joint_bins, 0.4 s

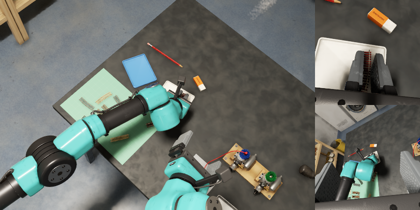R joints -1 12 100 106 -5 80, 660 -266 408, 91 7 -40, -10 -91 -40, 94. L joints -18 89 19 128 -36 42, 930 -113 41, 77 2 -64, 2 -100 -1, 15. Camera 376 -253 1234, 37 15 -92, 54 -84 8

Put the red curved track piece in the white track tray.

128 128 128 128 128 128 255 128 131 123 128 127 127 0
